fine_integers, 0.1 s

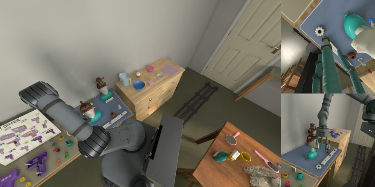R 500 33 158, -2 0 -100, 90 -43 -2, 68. Base. Camera -31 100 980, 24 -56 -79, -92 -39 0
49978,3267,15783,-26493,-16662,268,6780,0,0,0

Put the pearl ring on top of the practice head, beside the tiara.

50606,5630,10829,-26512,-16773,90,6781,8,-1,0
